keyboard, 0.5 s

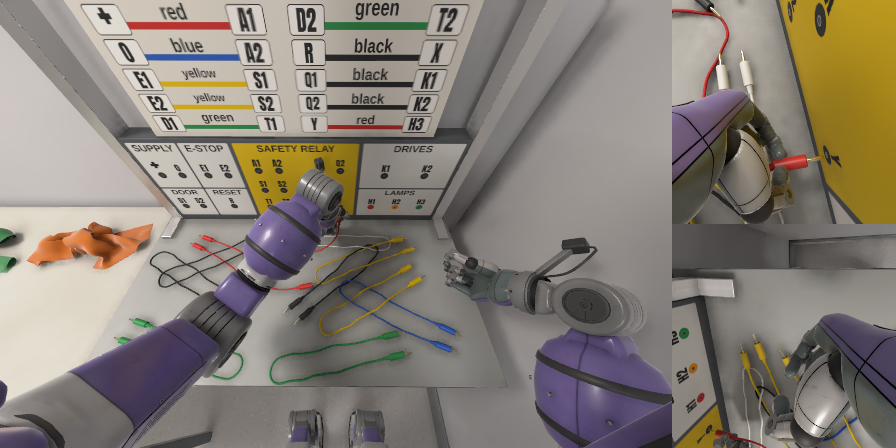R 227 423 236, -75 18 64, 29 95 7, 12, tips 18 28 107, 18 66 107, 6 44 74, -10 40 66. L 13 491 397, 62 66 42, 71 -71 5, 1, tips 13 -35 106, 19 -56 109, 6 -46 62, -10 -44 55. Base. Head 0 52. Camera 1362, 0 79 62, 100 0 0

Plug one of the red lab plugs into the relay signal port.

L> w8 x1
